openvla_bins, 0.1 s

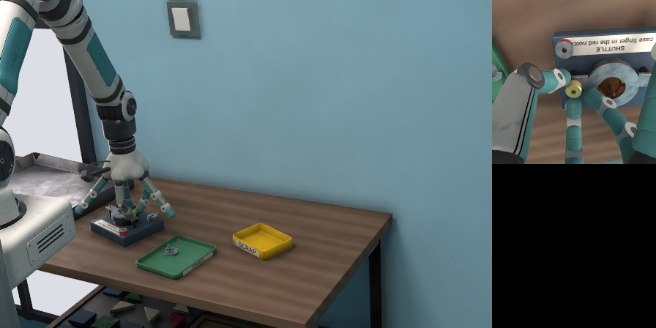R -262 106 1845, 8 92 38, 24 -39 89, 22, tips 0 -20 147, 113 -36 129, 11 16 147, -11 15 147, -110 -36 132. Camera 852, -8 -92 -38

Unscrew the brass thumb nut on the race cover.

128 128 128 132 164 143 36 128 128 128 128 128 128 128 128 128 128 128 128 128 128 128
